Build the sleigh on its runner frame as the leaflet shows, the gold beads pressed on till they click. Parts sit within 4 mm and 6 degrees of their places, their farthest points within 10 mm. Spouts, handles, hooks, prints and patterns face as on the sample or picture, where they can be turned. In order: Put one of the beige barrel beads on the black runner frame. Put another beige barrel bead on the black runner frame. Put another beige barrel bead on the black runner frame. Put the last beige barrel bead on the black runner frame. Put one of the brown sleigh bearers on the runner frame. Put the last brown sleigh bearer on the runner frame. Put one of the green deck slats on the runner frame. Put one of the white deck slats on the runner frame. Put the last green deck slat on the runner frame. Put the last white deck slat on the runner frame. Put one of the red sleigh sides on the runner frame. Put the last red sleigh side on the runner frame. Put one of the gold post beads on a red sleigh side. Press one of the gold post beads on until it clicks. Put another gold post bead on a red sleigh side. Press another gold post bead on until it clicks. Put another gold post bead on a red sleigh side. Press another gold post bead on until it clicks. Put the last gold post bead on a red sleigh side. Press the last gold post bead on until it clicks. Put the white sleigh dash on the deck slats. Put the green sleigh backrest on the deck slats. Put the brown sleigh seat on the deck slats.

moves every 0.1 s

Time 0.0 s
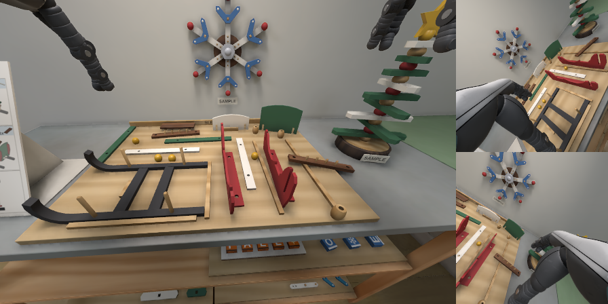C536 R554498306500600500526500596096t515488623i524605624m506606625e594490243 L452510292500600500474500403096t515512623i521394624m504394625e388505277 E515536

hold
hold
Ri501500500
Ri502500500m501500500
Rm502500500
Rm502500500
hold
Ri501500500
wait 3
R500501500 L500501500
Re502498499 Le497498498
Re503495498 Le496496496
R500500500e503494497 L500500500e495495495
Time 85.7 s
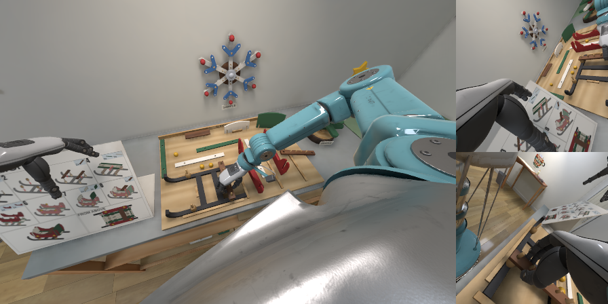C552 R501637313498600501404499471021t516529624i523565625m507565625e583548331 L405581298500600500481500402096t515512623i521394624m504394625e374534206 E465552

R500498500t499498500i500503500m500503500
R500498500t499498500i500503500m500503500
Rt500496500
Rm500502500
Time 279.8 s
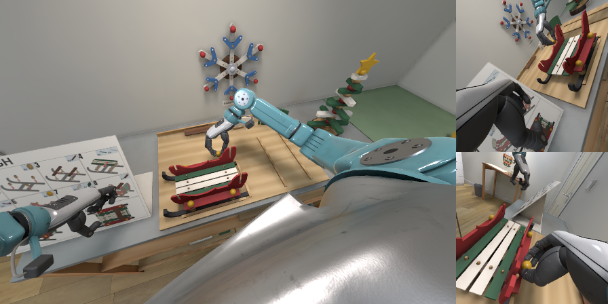C552 R490618342503596472400500491015t515532624i524562626m506561625e569585319 L417605280500600500481500402027t516482607i516424608m506457574e376553193 E465552

R514505494500506500500
hold
R501501500
hold
hold
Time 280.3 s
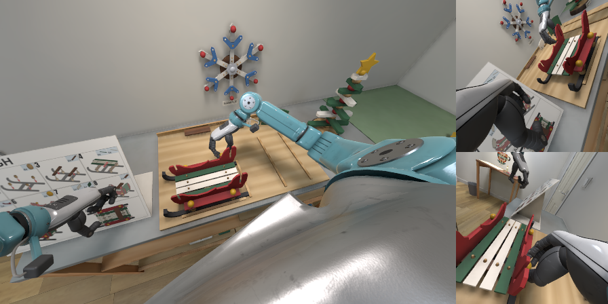C552 R494619341501596472400500496015t515532624i524562626m506561625e574585317 L417605280500600500481500402027t516482607i516424608m506457574e376553193 E465552

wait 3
R500501500
R500502501
R500504501
R500505500
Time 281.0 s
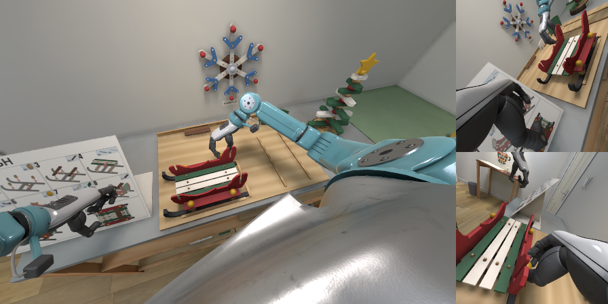C552 R494620341501596472400500496015t515532624i524562626m506561625e574585316 L417605280500600500481500402027t516482607i516424608m506457574e376553193 E465552

R500505500
R500505500
R500506500
R500506500
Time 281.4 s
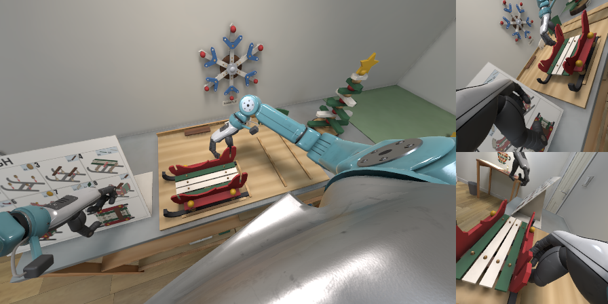C552 R494622341501596472400500496015t515532624i524562626m506561625e573586316 L417605280500600500481500402027t516482607i516424608m506457574e376553193 E465552

R500505500
R500505500
R500505500t502506498i499495498m500498500
hold
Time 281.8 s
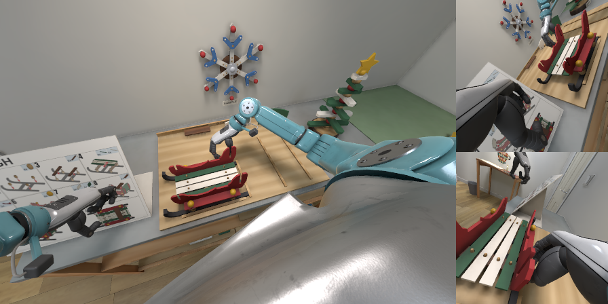C552 R494624341501596472400500496015t516532624i524562625m506561625e573587315 L417605280500600500481500402027t516482607i516424608m506457574e376553193 E465552

hold
hold
Rt501503500i500498500m500499500
R500501500t499500500i500500501m500501500
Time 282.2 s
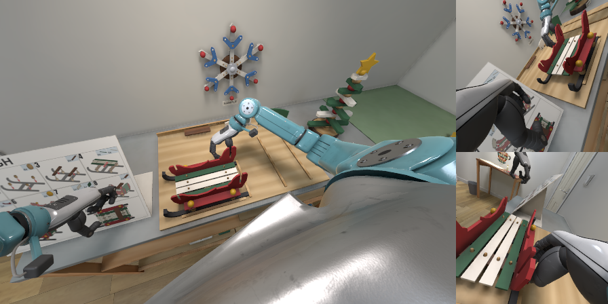C552 R494624341501596472400500496015t516531624i524562625m506561625e573587315 L417605280500600500481500402027t516482607i516424608m506457574e376553193 E465552

R500500500t500499500i500501500
Rt500498500i500501500m500502500
R500499500t500498500i500502499m500503500
R500498500t500497500i500503500m500503500
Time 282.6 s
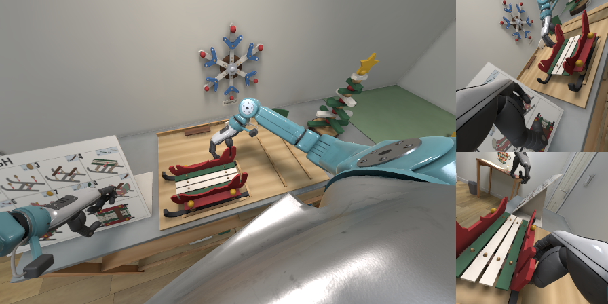C552 R494624341501596472400500496019t516529624i524564626m507563625e573587315 L417605280500600500481500402027t516482607i516424608m506457574e376553193 E465552

R500497500i500503500m500504500
R500496500501500500500
R500491499505499500500m500502500
R501488499510498501500t500504500i500496500m500497500
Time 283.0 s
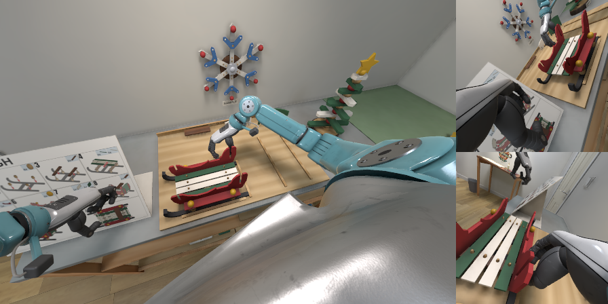C552 R494621341501597477400500495025t515527624i524566626m507567625e574586316 L417605280500600500481500402027t516482607i516424608m506457574e376553193 E465552

R501490499513498501500t500505500i500494500m500495500
R500494498512498501500t500505500i500494500m500495500
R500497499507498500500t500504500i500494500m500495500
R500501500t500504500i500495500m500495500
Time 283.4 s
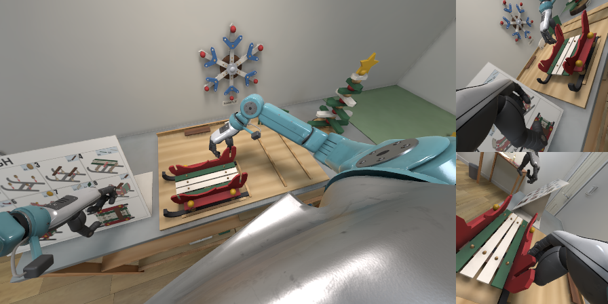C552 R494619341501600491400501493012t516533624i524559626m507560626e578585315 L417605280500600500481500402027t516482607i516424608m506457574e376553193 E465552

R500502500t499504500m500495500
R500503500t499504500
R500504500t500507498i499495498m500496498
R500505500t500501500i500499500m500499500
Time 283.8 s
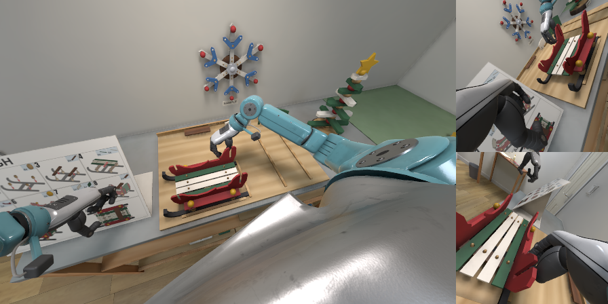C552 R494621341501600491400501492000t515539624i524554625m507555625e578585315 L417605280500600500481500402027t516482607i516424608m506457574e376553193 E465552

R500506500
R500508500t500499501
R500509500i500501500
R501511500
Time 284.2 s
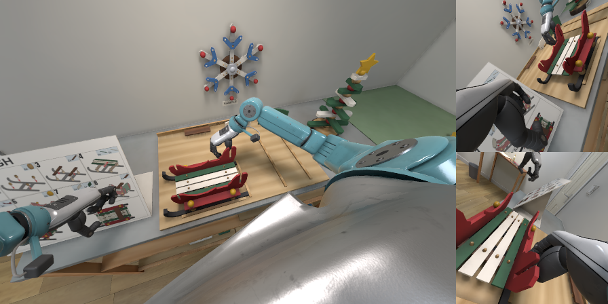C552 R494622342501600491400500492003t515537625i524555625m506555625e577586315 L417605280500600500481500402027t516482607i516424608m506457574e376553193 E465552

R501513499i500502500m500501500
R502514499
R502514499500500499500
hold
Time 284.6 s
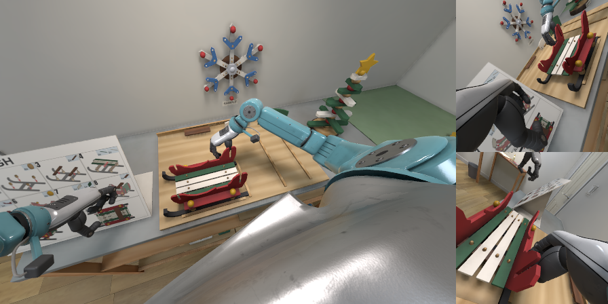C552 R494623342500600492400499493007t514535625i524557625m506556625e577586314 L417605280500600500481500402027t516482607i516424608m506457574e376553193 E465552

Ri499500501
Rt502505499
R501506498i498494499
R501496498t503508498i498491498
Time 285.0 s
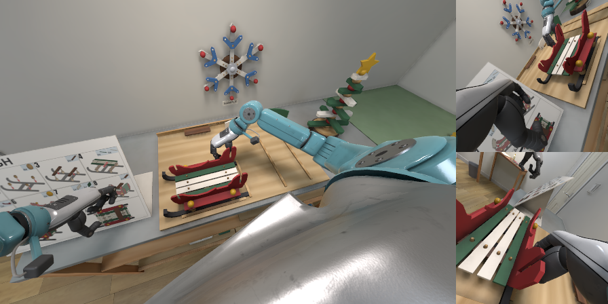C552 R494625341501600491400500493012t513533625i524563627m506556625e577586313 L417605280500600500481500402027t516482607i516424608m506457574e376553193 E465552

R501488498t503506498i498492497m500503500
R500483499t504502498i498495497m500507500
R500481501i498495496m500507500
R500483501t504503498m500503500
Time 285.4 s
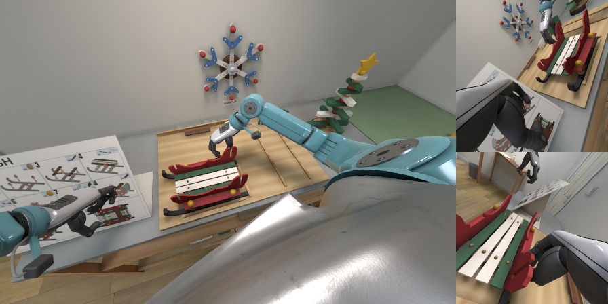C552 R494618341501600491400500493012t516534624i523559624m506563625e578584315 L417605280500600500481500402027t516482607i516424608m506457574e376553193 E465552

R500488500t501500499i500499499
R500493500t499497500i501503501m500499500
Rt498497501i501503502
hold
hold
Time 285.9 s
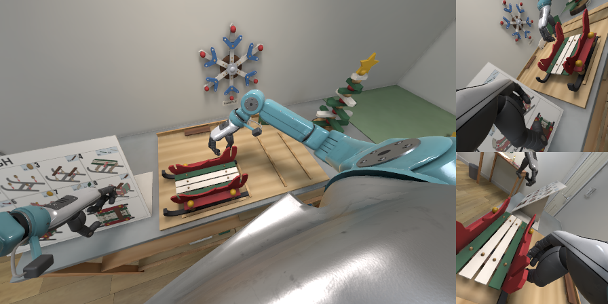C552 R494615341501600491400501493015t516532624i523561625m506562625e578583316 L417605280500600500481500402027t516482607i516424608m506457574e376553193 E465552

R503494509500506500500t499497500i500504500m500503500
R506488519501512501500
R508490526501516501500t500497500
R510496529501518501500
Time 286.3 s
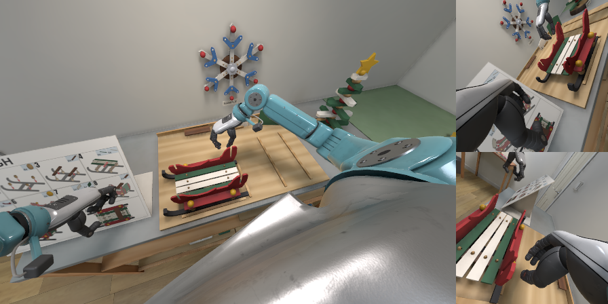C552 R496612346499600492400500504020t515529624i523565625m506565625e580582316 L417605280500600500481500402027t516482607i516424608m506457574e376553193 E465552

R510499531502520501500
R510500531502520500500
R510501530502519500500
R510502531502519500500
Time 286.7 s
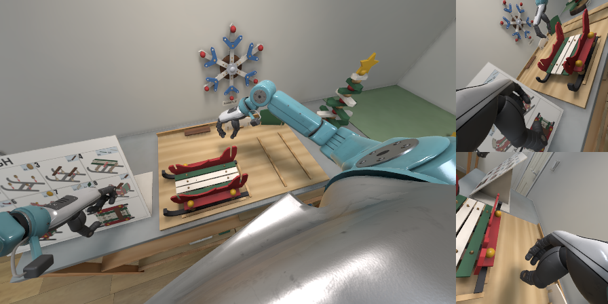C552 R500612360497600494405499532022t515529624i524565626m506565625e581581316 L417605280500600500481500402027t516482607i516424608m506457574e376553193 E465552

R510503531502519500500
R510503530502519500500
R510504530502519500500
R510504530502520500500
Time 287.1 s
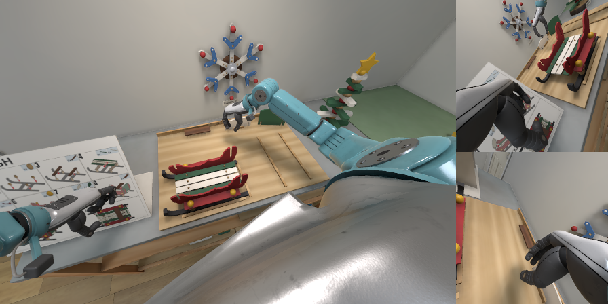C552 R505613375496600498420497561022t515529624i524565626m506565625e580581316 L417605280500600500481500402027t516482607i516424608m506457574e376553193 E465552

R509504530502520500500
R509504530502519500500
R509505530502519499500
R509505530502519499500
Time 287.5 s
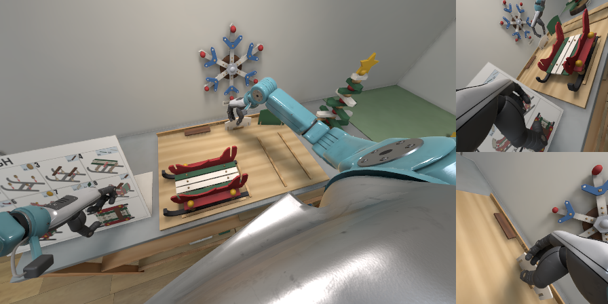C552 R509615386495600501438496579022t515529624i524565626m506565625e576583318 L417605280500600500481500402027t516482607i516424608m506457574e376553193 E465552

R510506530502519499500
R509508530502519499500
R508510527502517499500
R507511522502514499500
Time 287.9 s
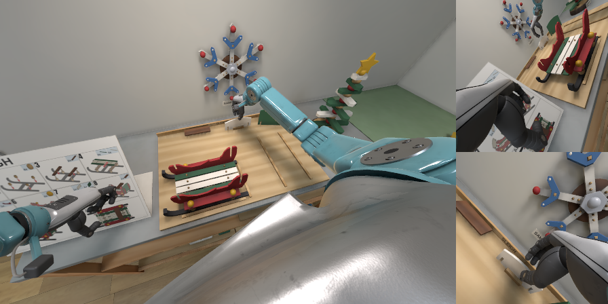C552 R513618401498600505465495594022t515528624i524565626m506565625e568583320 L417605280500600500481500402027t516482607i516424608m506457574e376553193 E465552

R504508512501508499500
R501503504
hold
hold
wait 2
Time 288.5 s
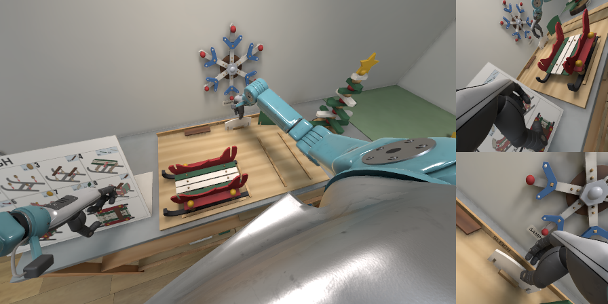C552 R514620404499600506472494596022t515528624i524565626m506565625e566584321 L417605280500600500481500402027t516482607i516424608m506457574e376553193 E465552

hold
R500506501500500501500
R500511502
R499514502
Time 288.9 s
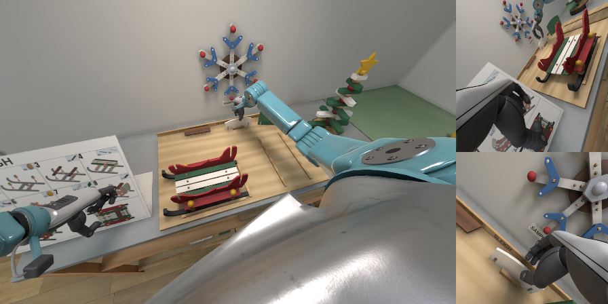C552 R514623404498600505472494596022t515528624i524565626m506565625e566584320 L417605280500600500481500402027t516482607i516424608m506457574e376553193 E465552

R499514501t500503500i500497500m500497500
R500512500t500505500i500495500m500495500
R500509500t500505500i500495500m500495500
R500505501t500505499i500498499m500498499
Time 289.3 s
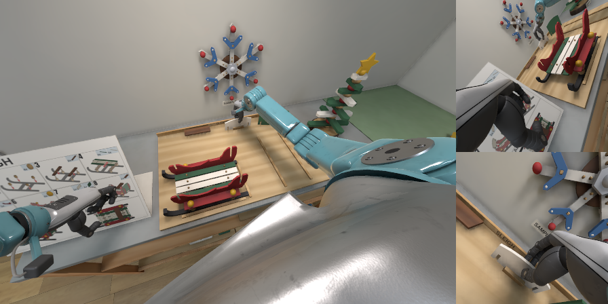C552 R514628405498600506472494596013t515533624i524561626m506560625e565586320 L417605280500600500481500402027t516482607i516424608m506457574e376553193 E465552

R500502500t500501500i500498500m500499500
Rt500503499i500498499m500498499
Rt501507498i499495499m500495499
Rt500503500i500496500m500496500
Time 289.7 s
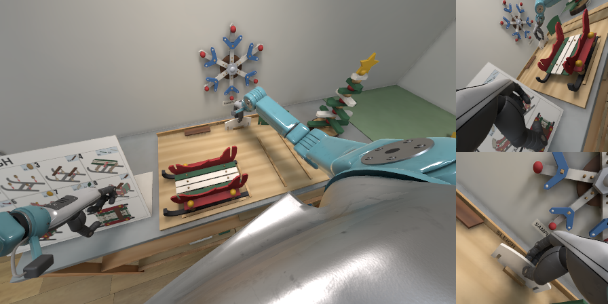C552 R514628404498600506472494596006t516537623i523558625m506558624e564586319 L417605280500600500481500402027t516482607i516424608m506457574e376553193 E465552

Rm500497501
Rt500499500i500501500m500501500
Rt501507498i499499499m500498499
Rt501514495i499495498m499495497
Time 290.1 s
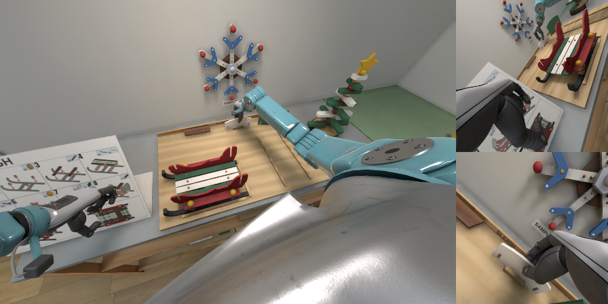C552 R514628404498600506472494596003t516539623i523557625m506556625e564586319 L417605280500600500481500402027t516482607i516424608m506457574e376553193 E465552

Rt501514495i499494498m499493497
Rt501513495i499492497m499492496
hold
hold
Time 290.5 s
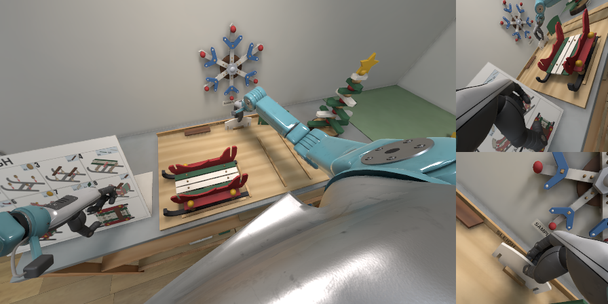C552 R514628404498600506472494596001t516540623i523556625m506556624e565586319 L417605280500600500481500402027t516482607i516424608m506457574e376553193 E465552

R497488495501497500500
R492476488501494500500m500493497
R485474476500489500500
R479478465499484500500
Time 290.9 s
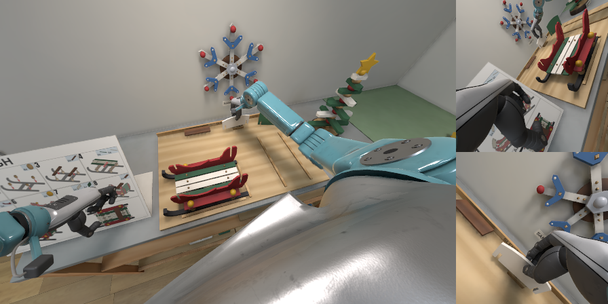C552 R509620397497600506461493592001t516540623i523556624m506555624e568585319 L417605280500600500481500402027t516482607i516424608m506457574e376553193 E465552

R476481460499481500500
R475483459499480500500
R475484459500480500500
R475485459500480500500
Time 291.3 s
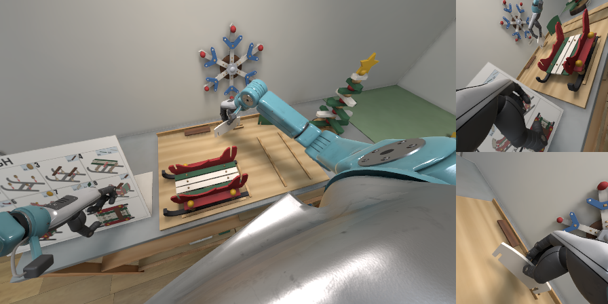C552 R499612380496600506436493577001t516540623i523556624m506555624e572585317 L417605280500600500481500402027t516482607i516424608m506457574e376553193 E465552

R475485459499480500500
R475484459499480500500
R474484459499480500500
R474484459499480500500
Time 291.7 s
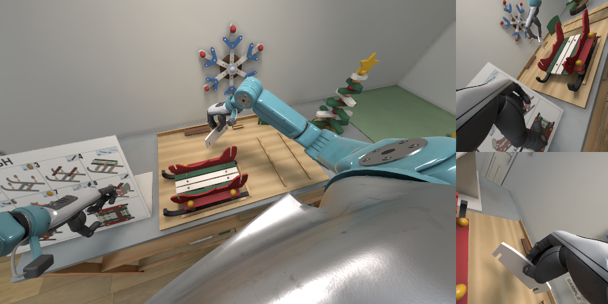C552 R488606362495600503416494555001t516540623i523556624m506555624e572584318 L417605280500600500481500402027t516482607i516424608m506457574e376553193 E465552

R475484459499480500500
R475484459499481500500
R475486459499481500500
R475486460500480500500
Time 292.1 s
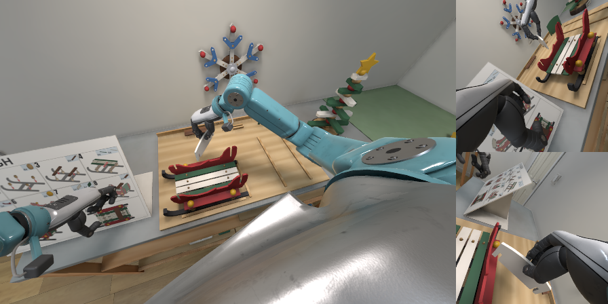C552 R477599344495600502404494528001t516540623i523556624m506555624e566584320 L417605280500600500481500402027t516482607i516424608m506457574e376553193 E465552

R475486460500480501500
R475487459499481501500
R475489459499481500500
R474491459500480500500
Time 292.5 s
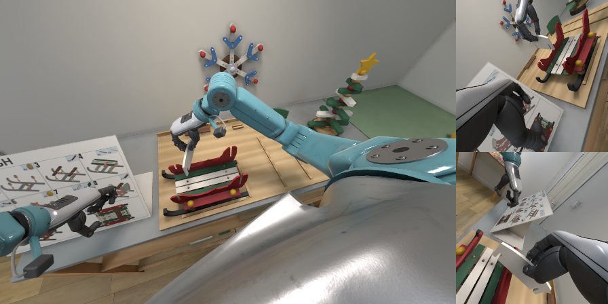C552 R467594329494600500400494503001t516540623i523556624m506555624e555584323 L417605280500600500481500402027t516482607i516424608m506457574e376553193 E465552

R475495460500481500500
R476499461499482500500
R482507470499486500500
R488513481500490500500
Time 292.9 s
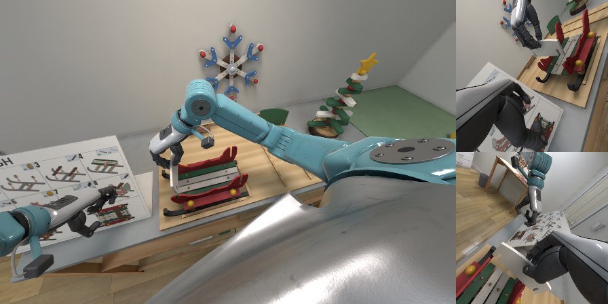C552 R458594313495600499403494478001t516540623i523556624m506555624e544585322 L417605280500600500481500402027t516482607i516424608m506457574e376553193 E465552

R495510491
R498504497
hold
R500500500
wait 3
